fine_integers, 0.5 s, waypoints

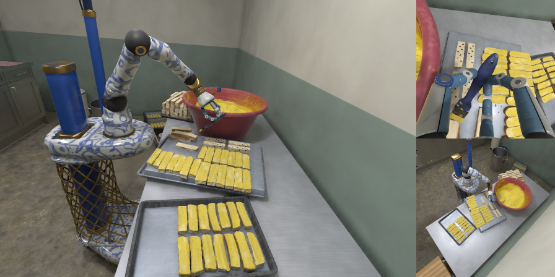R 576 21 1077, 63 -30 -72, -52 -84 -11, 16, tips 0 -26 147, 7 8 141, -7 9 142. Base. Camera 455 -985 1489, 7 88 -47, 100 -4 7
57594,2120,107673,26914,-8324,11368,1577,0,-2578,14710,670,833,14148,-718,857,14178,0,0,0

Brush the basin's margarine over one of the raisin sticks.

60907,720,102589,26959,-9554,10606,129,0,925,12610,736,-1268,13517,-606,-1353,13455,-4,43,-1
